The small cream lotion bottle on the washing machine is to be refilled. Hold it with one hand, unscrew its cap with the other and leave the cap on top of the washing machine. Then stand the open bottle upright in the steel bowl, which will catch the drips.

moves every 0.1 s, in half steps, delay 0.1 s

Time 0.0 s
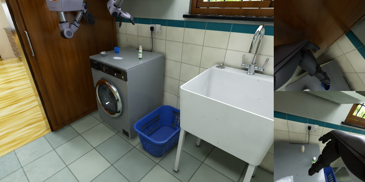C528 R473549653501590544590480539096t515488623i526605624m505606625r484606622l460602603e489457577 L385548745580558518546462419096t515512623i526395624m505394625r484394622l460398603e335566659

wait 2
Lr501511501l501502501
Lr504542494l505524507
Lr505563467l511553495
Lr504552447l512561467
Lr501524456l507540454
Lr500505478l502512465
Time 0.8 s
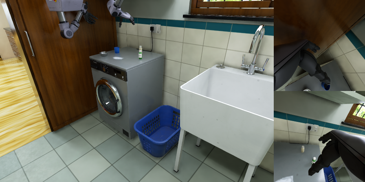C528 R473549653501590544590480539096t515488623i526605624m505606625r484606622l460602603e489457577 L385548745580558518546462419096t515512623i526395624m505394625r489460581l473460587e335566659

Lr500501493l499498484
Lr500500495l500499494
Ll500500496
Rr501490501l500498501
Rr504458494l505476507
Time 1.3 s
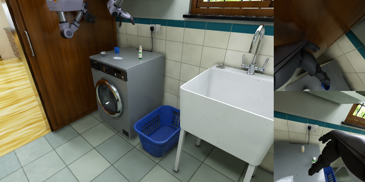C528 R473549653501590544590480539096t515488623i526605624m505606625r484606622l460602603e489457577 L385548745580558518546462419096t515512623i526395624m505394625r489460567l473462560e335566659

Rr505437467l511447495
Rr504448447l512439467
Rr501476456l507460453
Rr500495478l502488465
Rr500499493l499501484
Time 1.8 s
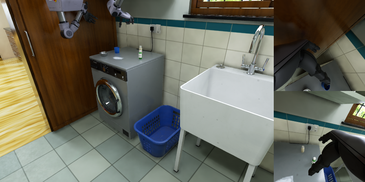C528 R473549653501590544590480539096t515488623i526605624m505606625r489540572l474536570e489457577 L385548745580558518546462419096t515512623i526395624m505394625r489460566l473463560e335566659

Rr500500495l500501494
R507498496499498501500t500503501i500497501m500496500 L513502499499506499500t500497501i500503501m500504500
R520494490498494504500t500507501i499493501m500493500l500500498 L534506499497514497500t500493501i499507501m500507500
R535488482500490506500t500510501i499490501m500490500 L558510499497526494500t500490501i499510501m500510500
R544480477504490507500t500511501i499490500m500489500 L578514497496534493500t500489501i499510500m500511500
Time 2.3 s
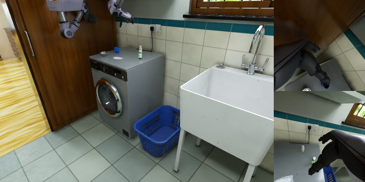C528 R476548651499590543589482542093t515493624i525600626m505601625r489540566l473537560e487461563 L390548745582557512540461417093t515507624i525400626m505399625r489460566l473463560e337566661

R545476475511492509500t500511500i499490500m500489500 L589518495495540491500t500489500i499510500m500511500
R546472477519498507500t500511500i499490500m500489500 L597520494495542491500t500489500i499510500m500511500
R542474481524502505500t500511500i499489500m500489500 L598520492496542490500t500489500i499511500m500511500
R542478487527504503500t500511500i499490500m500489500 L605522491496544490500t500489500i500504500m500506500r500500499l500500499
R543482494528506499500t500511500i499490500m500489500e393688451 L604522490499544490500t500499500i500499500m500501500r500499500l500500499
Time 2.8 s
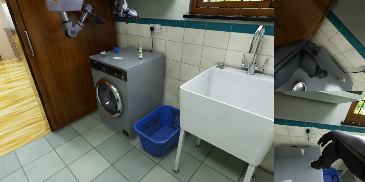C528 R487541646491583555589482542060t515509625i524583626m505584625r489540566l473538560e467494527 L414553741584550479504456411060t515491625i524416626m505416625r489460566l473463560e345564669

R535490500524508497500t500510500i499490500m500489500e386714496 L590520492499538490500t500499500i500500499m500501500l500499500
R521498511519504497500t500508500i500495500m500495500e399690534 L574516492500530492500t500493499i500504499m500505499l500499500
R515502519516502497500t500502500i500495500m500496500e428634549 L568514495500528492500t502470494i499516498m500515497r500500497l500500498
R524506527512504492500t500499500i500498500m500499500 L584516492502532490500t500501500i500501500m500501500r500501500l500501500
R531512540508504488500t500505499i500495499m500496499r500500499l500500499 L597520491504536486500t500508501i500498501
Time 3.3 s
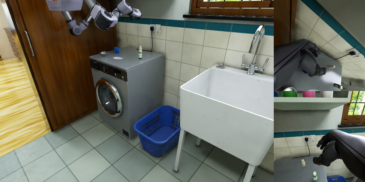C528 R495539649496572570590472534037t515520625i523572626m505573625r489540566l473538560e444538536 L436558738577543452472456415032t516472622i523425624m505426624r489459565l473462558e354561676

R530516560504500483500t500502500i500499500m500499500l500500499 L605518491507538483500t499517502
R532520571495500480500t500505499i500498499m500498499 L612518490508538482500
R533522581486500475500t500499500i500502500m500501500l500500501 L618516485509536481500
R532522589476498473500l500500501 L620514483514536479500
R529520589467496473500m500501501r500500501 L616512482519532480500
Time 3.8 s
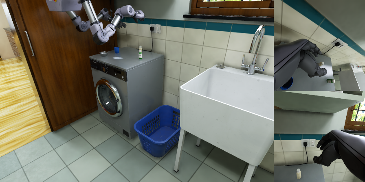C528 R504544667508574567584458536032t515523624i523570625m505570625r489540566l473538559e429563580 L465562733563536431438468428053t515488624i524419626m505419625r489460566l473463559e370551687

R527518589460496471500 L619510479522530480500
R521514580456498472500 L607506479524524481500
R515508567457498477500 L590504478526520484500
R509502549463496483500 L569504478525514489500
R505498533471496486500 L549504483520510493500
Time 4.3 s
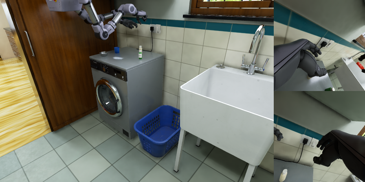C528 R510548686525589538572457554034t515522624i523572625m505571626r489540566l473538560e424558619 L491564727551541424419494442054t515488624i524419626m505419625r489460566l473463559e386534697

R502500517482498492500 L527504489513506496500
hold
R500500500
L500500500
hold
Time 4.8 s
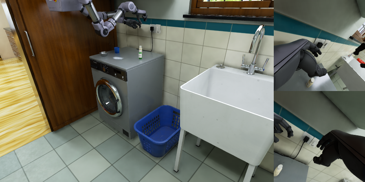C528 R511548689529592528569460560034t515522624i523572625m505571626r489540566l473538560e424556623 L496564725549545426417500445054t515488624i524419626m505419625r489460566l473463559e389530698

R500502500 L500502500
R500512500e499512499 L500512500e500512500
R500524500e500524500 L500524500e500526500
R500536500e500538500 L499536501e500538500
R500542500e499542499 L500542500e500542500
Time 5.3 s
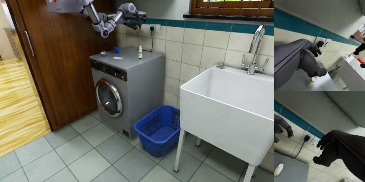C528 R511553689529591528569460560034t515522624i523572625m505571626r489540566l473538560e424561623 L496569725549545426417500445054t515488624i524419626m505419625r489460566l473463559e389534698

R500552500e496546496 L500554500e500542503
R500552500e496546496 L500552500e500540503
R501546499e499544499 L500544503e501542501
R500544500e499544499 L501544501e500544500
R500544500e497544500 L500546500e500544500
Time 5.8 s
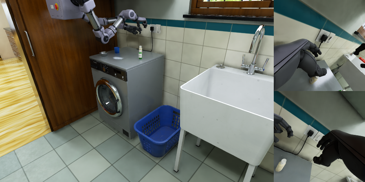C528 R511566689529591528570460560034t515522624i523572625m505571626r489540566l473538560e423573623 L496582725549545426417500445054t515488624i524419626m505419625r489460566l473463559e389545699

R500544500e497544500 L499546499e500544500
R500542500e500544500 L500542500e500546497
R500540500e499542501 L501540499e500544497
R500542500e499544501 L501542499e501544499
R500544500e500544500 L500544500e500544500
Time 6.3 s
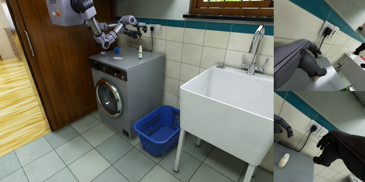C528 R511577689529591528570460559034t515522624i523572625m505571626r489540566l473538560e423584623 L496594725549545426417500445054t515488624i524419626m505419625r489460566l473463559e389557698

R500546500e499544499 L500544500e500544500
R500544500e499544499 L500544500e500544500
R500542500e500544500 L500542500e500544500
R500542500e499544501 L500544500e500544500
R500542500e499544501 L500542500e500544500
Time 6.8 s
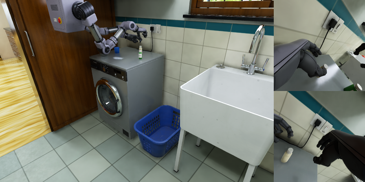C528 R511588689529591528569460560034t515522624i523572625m505571626r489540566l473538560e423596623 L496605725549545426417500445054t515488624i524419626m505419625r489460566l473463559e389568698

R500542500e500544500 L500542500e499544499
R500534500e500540503 L500534500e500544497
R501528501e503536506 L500528500e499544496
R500514500e501522504 L500514500e499528496
hold
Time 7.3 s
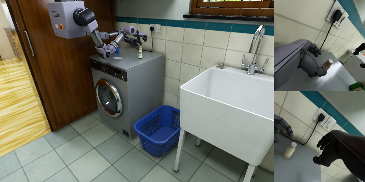C528 R511597689529591528570460559034t515522624i523572625m505571626r489540566l473538560e424605624 L496613725549545426417500445054t515488624i524419626m505419625r489460566l473463559e389579698

L501500501
hold
hold
hold
R503504506499500501500 L503510492t500499500i500501500m500501500
R502506511496500504500 L509520483
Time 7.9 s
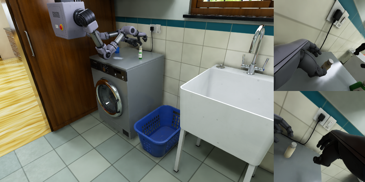C528 R511597689529592528570460560034t515522624i523572625m505571626r489540566l473538560e424605624 L496614725549545426417500445053t515488624i524419626m505419625r489460566l473463559e389578698

R502510517494500508500 L517526474
R502512523492500510500 L520526471
R503512527491502511500 L520524471
R500510530489502512500 L518520473501498501500t500498500i500502500m500501500
R498510531489500512500 L515512478i500501500
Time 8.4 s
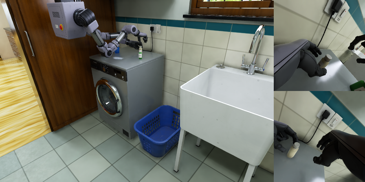C528 R511600695520596521573471562034t515522624i523572625m505571626r489540566l473538560e427601630 L501620718550546426417500444051t515487624i523420626m505420625r489460566l473463559e393575696

R497510530489500512500 L509508483t501487499i500506499m500506499r500499499l500499499
R494510529488500511500 L505504493t500499500i500502500m500501500r500499500l500499500
R493508531488500511500 Lt500498500i500504500m500503500
R493506531489500512500 L500500500t499499500i499505500m500505500l500500501
R493506531488500511500 Lt500493500i499509500m500509500
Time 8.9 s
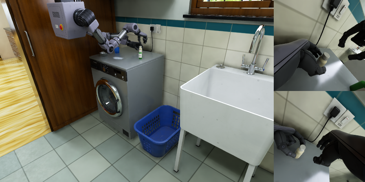C528 R510602703509599511576486564034t515522624i523572625m505571626r489540566l473538560e430594638 L502621716550546427417500444041t515481624i523426625m505425625r489459566l473462559e393574695

R489506529490500509500 Lt500490500i499511500m500511500
R484506530490500509500 Lt500490500i499511500m500511500r500501500
R484508530491500508500 Lt500496501i500503500m500507501
R484508530491500505500 L500502500t502478493i499512496m500508496r500500498l500500499
R485510525493498504500 L499506499t505456478i498522490m500517490r500500497l500500497
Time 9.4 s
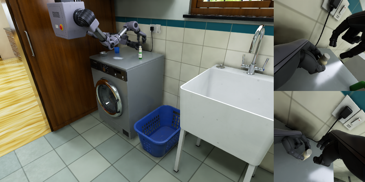C528 R506604710502600502576497565034t515522624i523572625m505571626r489540566l473538560e431588645 L503621716550546426417500444025t515475625i522434626m505436626r489460566l473462559e393574695

R488510522 L496508498t508445464i498530486m500524485r500500497
R491510517499500501500 L496510498t508447466i497530486r500500497
R491506511 L496512496t508447466i497534484m500528484r500500497l500500498
R494502505 Lt508448466i497535484r500500497l500500498
L494512497r500500497l500500498
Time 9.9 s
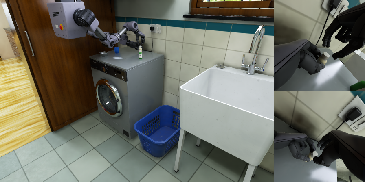C528 R504606714501600500576499565034t515522624i523572625m505571626r489540566l473538560e430586647 L503621715550546427417501444021t515471624i522434625m505435625r489460561l473462555e393574695

Lt509448467i497533485m500528485r500499497l500500498
Lt508450469m500527486l500499498
Lt508451471i497531486m500526486r500499498l500499498
R499502499 Lt507453473i497530487m500525487r500499498l500499498
Lt507454474m500524487
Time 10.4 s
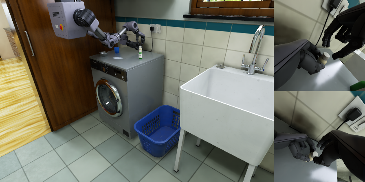C528 R504606714501600500576499565034t515522624i523572625m505571626r489540566l473538560e430586647 L503621716550546427417501444022t515471624i522434626m505435625r488459557l473461552e393575695

R497504497 Lt506455475i498529488m500523488r500499499l500499499
Lt506456476r500499499l500499499
Li498528488
Lt506457477
hold
R497506500501496501500t500501500m500499500
R496516498500488503500t500507499i500497500m500496499r500500498l500500499
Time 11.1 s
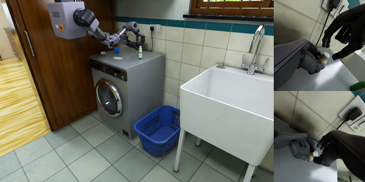C528 R504606714501600500576499565034t515522624i523572625m505571626r489540566l473538560e429587647 L503621716550546427417501444022t515471624i522434626m505435625r488457556l472460551e393574695

R496522498500486503500t500501500i500500501m500499500r500500499l500500499
R496524498t500507499i500496500m500496499r500500499 Lt506456476i498529488
R497522500t500499501i500499500m500499500r500500501l500500501
R499516499t500504499i500496499m500497499l500500501
R499510499t501512497i499492498m500494498r500501498l500500498
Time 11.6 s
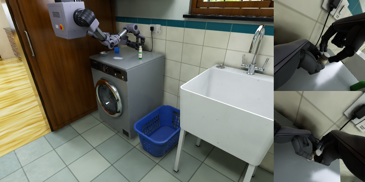C528 R503611714499600500571500570026t515527624i522569625m505567625r489540566l473538559e430588645 L503621716550546427417501444022t515471624i522434626m505435625r488457556l472460551e393574695

Rt500499500i500499500m500501500r500501500l500500499
Rm500502501r500500501l500500501
Rt500504500i500499500m500498500r500500501l500500501
Rt503530488i499485495m500485494r500500498l500500499
Rt507548472i498474489m500475487r500500497l500500497
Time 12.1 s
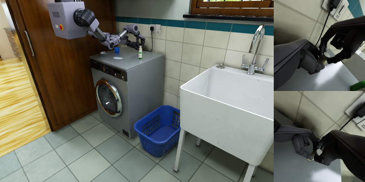C528 R503612714499600500571500570020t515531623i522565625m505565625r489540566l473538559e430589645 L503621716550546427417501444022t515471624i522434626m505435625r488457556l472460551e393574695

Rt500502500i500500501m500498500r500500501l500500501
Rt502522491i499490497m500487495r500500499l500500499
Rt505541476i498480491m500477488r500500497l500501498
Rt508549466i498474487m500472484r500500497l500500497
Rt508549465i498474487m500471483r500500497l500500498
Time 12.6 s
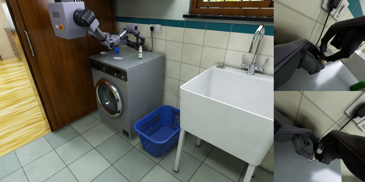C528 R503612714499600500571500570012t516535623i522560624m505564624r489540562l473538557e430589645 L503621716550546427417501444022t515471624i522433626m505435625r488457556l472460551e393574695

Ri498475488r500500497l500500498 L494512497
Rm500470483l500500498
Rr500501497l500501498
Rt505539478i499482492m500476488
Rt501515495i500494498m500491497r500500501l500500501
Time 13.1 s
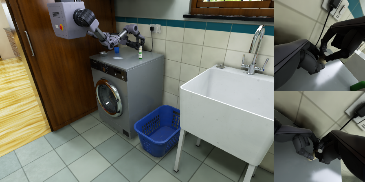C528 R503612714499600500571500570011t516536622i522559624m505565624r488541558l473538554e430589645 L503621715550546427417501444022t516471624i522433626m505435625r488457556l472460551e393574695

Rt500499500i500501500m500500501
Rm500501500
hold
Rt500501499i500499499m500501499
Rt500500499i500500499m500502499
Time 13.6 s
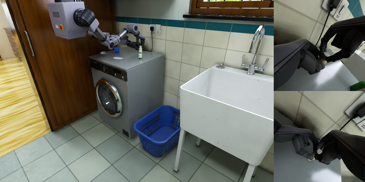C528 R503612714499600500571500570017t516532623i522562624m505567625r489541560l473538555e430589645 L503621716550546427417501444022t516471624i522434626m505435625r488457556l472460551e393574695

R502500496
R503500494t499496502i500505502m500499501r500499506l500499505
Rt499495502i500505502m500495501
Rm500491501l500500504
Rt500501500i500499500m500498500
Rt502525492i499487496m500491495r500501499l500501499
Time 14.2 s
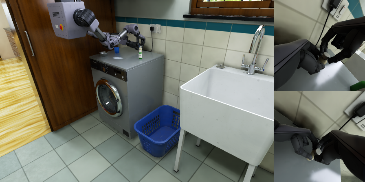C528 R504612714499600500571500570023t515527624i522567626m505563626r489540565l473537560e430589645 L503621716550546427417501444022t516471624i522434626m505435625r488457556l472460551e393574695

Rt506545477i498476491m500482489r500500497l500500497
Rt507548471i498474489m500477487
Rt506539478i498478491m500481490r500500497l500500498
Rt506536481i498479492m500482491r500500497l500500498
Rt506536480l500500498
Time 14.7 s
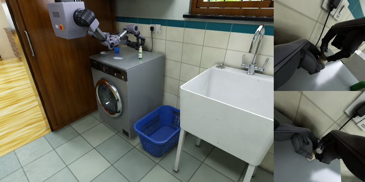C528 R504612714499600500571500570014t514534623i522564625m505563624r489540562l473538557e430589645 L503621716550546427417501444022t516471624i522434626m505435625r488457556l472460551e393574696

Rr500500497l500500498
hold
Rr500501497l500501498
hold
hold
